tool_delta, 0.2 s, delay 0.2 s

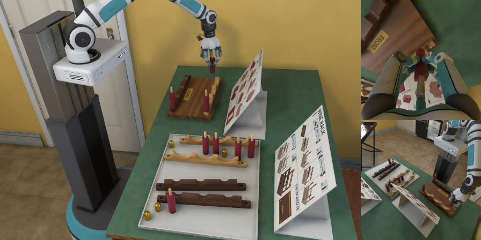R 115 882 1703, 7 100 -7, 94 -8 -32, 21, tips 0 -18 145, 17 -6 145, 11 15 145, -11 15 145, -17 -6 146. Base. Camera 1043, -4 60 80, 100 7 0

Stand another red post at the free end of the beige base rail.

R529525511500500500502t500530478i460513464m475467465r524466465l541512463 B500500500
